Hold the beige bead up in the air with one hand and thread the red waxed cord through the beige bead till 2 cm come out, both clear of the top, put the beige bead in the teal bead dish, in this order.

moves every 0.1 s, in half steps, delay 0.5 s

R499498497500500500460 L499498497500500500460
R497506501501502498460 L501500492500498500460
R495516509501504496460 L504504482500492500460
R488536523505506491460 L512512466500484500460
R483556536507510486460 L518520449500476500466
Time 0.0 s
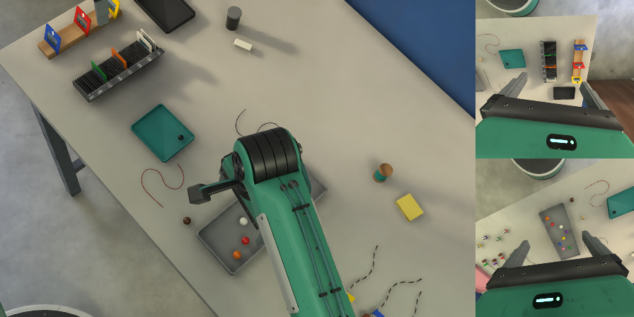C565 R535725323500600500448500585110e563683234 L464713417500600500449500586110e375662387

R478570545508514484500 L522526438502470501500
R476574551508516482500 L524528432500466500500
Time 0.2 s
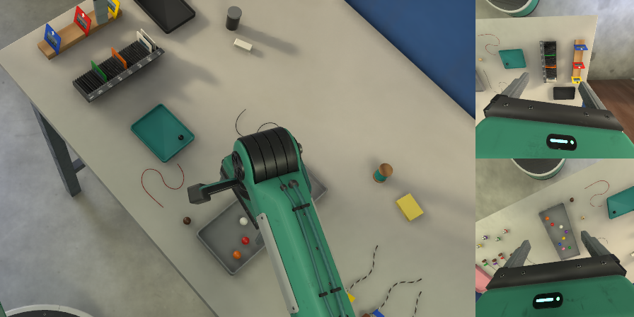C565 R535725323500600500448500586095e563683235 L464713417500600500449500586093e375662387

R475578553509516480500e471522560 L525528428500464500500
R475578555509514480500e465524564 L525530428500464500500
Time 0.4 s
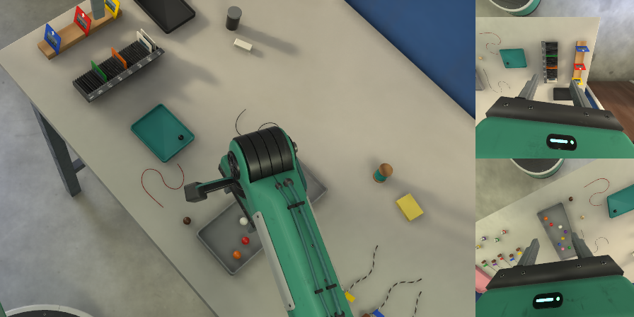C565 R535728325502600501450500587057e563683236 L465714414500600500445500584053e375662387

R475572555508514482500e461524565 L524528432500466500500
R475566553508514482500 L524526436501468498500
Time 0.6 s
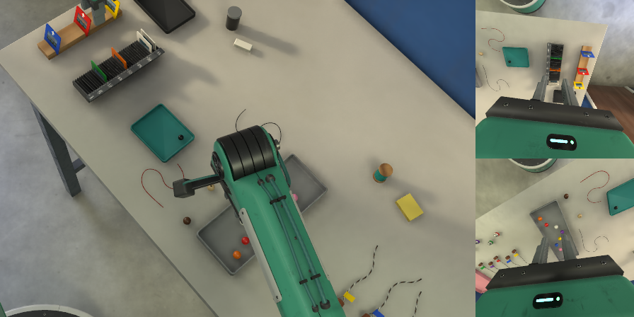C565 R533735330508600503454501589027e561685239 L467717408500600500437500578030e376661387

R479550543507512486500 L520520448499474497500
R484532528506508489500 L512514464498482499500
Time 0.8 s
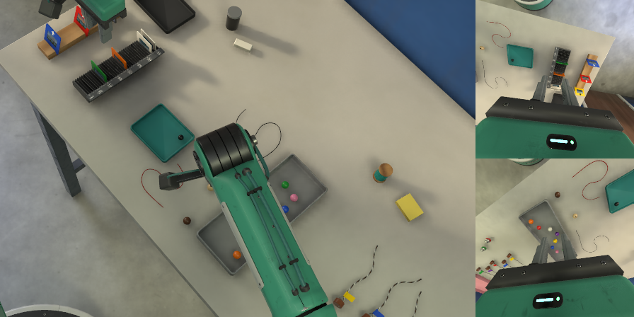C565 R530744336515599506459501591027e559688245 L470721401500600500427500569030e378658386

R493516514 L505506479500490500500
hold
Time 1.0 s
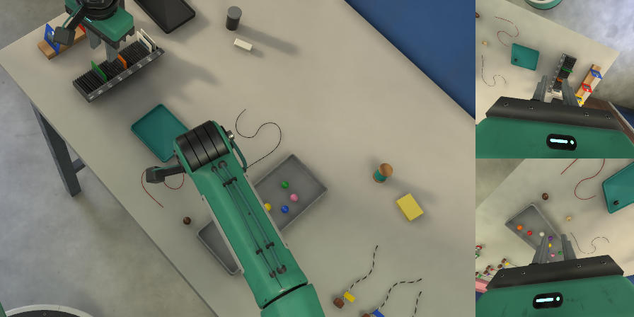C565 R527753342523597507464501593027e555690252 L473724394500600501419499558030e381655385

hold
hold
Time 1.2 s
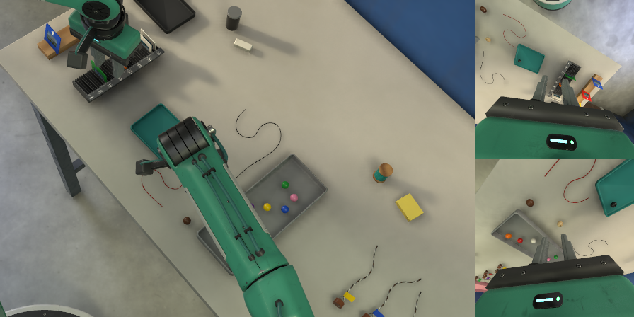C565 R524760348529595509469501595027e550693259 L476727387500600501412499548030e384651384

hold
hold
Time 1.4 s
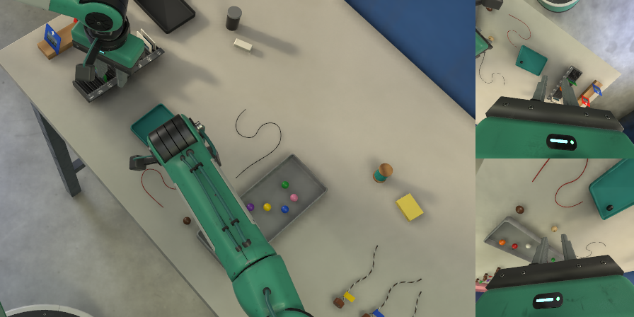C565 R523763351532594509472500596027e547695263 L477729384500600500410500543030e387650384

hold
R498496495 L499494496
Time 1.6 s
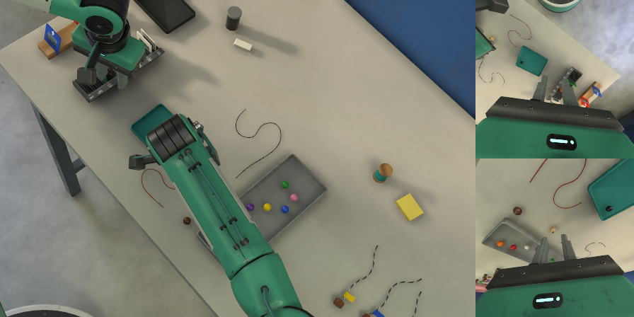C565 R523763351533594509472500596027e547695264 L477729384500600501409500542030e387649383

hold
R499496496 L499496496
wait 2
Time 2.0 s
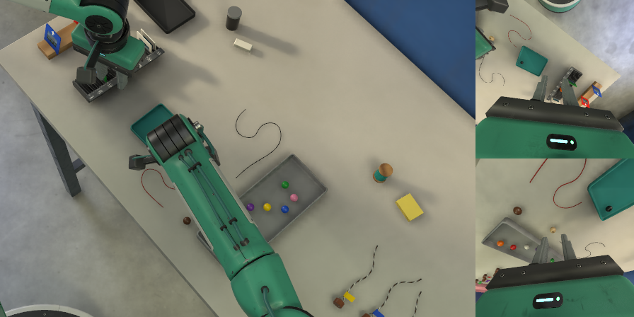C565 R523763351533594510472500596027e547695264 L477729384500600500409500542030e387649383

R505510498
R511522499
